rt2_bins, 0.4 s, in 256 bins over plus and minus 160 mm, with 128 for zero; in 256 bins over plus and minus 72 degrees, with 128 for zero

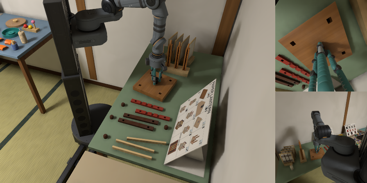R 433 -203 57, 1 1 -100, 55 83 1, 38. Base. Camera 46 -1245 999, 18 70 -69, 97 -24 0

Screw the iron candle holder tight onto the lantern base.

0 128 128 128 128 128 128 157 128 128 128
